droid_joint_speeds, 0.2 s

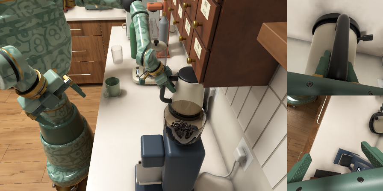R joints 102 31 -96 71 -89 92 -163, 553 -127 327, -2 42 -91, 12 90 41, 110. L joints 92 34 -120 76 79 -76 126, 611 342 140, 41 42 -81, -71 70 0, 24. Torso joints 460. Camera 1004 -283 759, -50 54 -68, 74 67 -1

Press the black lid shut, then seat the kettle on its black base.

[0.00, -0.02, 0.00, -0.03, 0.00, 0.01, -0.02, 0.00, -0.01, 0.00, 0.00, -0.01, -0.02, 0.02, 0.00, 1.00, 0.000]
